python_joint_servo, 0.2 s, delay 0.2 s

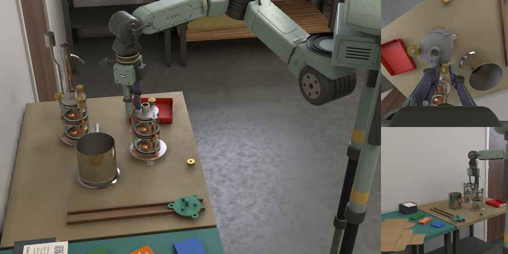R joints 45 109 -92 93 -71 87 52, 760 32 170, 0 0 -100, 7 100 0, 21. Torso joints 580. Base. Camera 267 1300 1026, 20 -80 -57, -97 -24 0
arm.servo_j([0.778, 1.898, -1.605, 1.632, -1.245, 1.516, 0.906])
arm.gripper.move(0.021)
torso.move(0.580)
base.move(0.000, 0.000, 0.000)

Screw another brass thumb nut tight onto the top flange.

arm.servo_j([0.777, 1.903, -1.611, 1.631, -1.240, 1.510, 0.964])
arm.gripper.move(0.012)
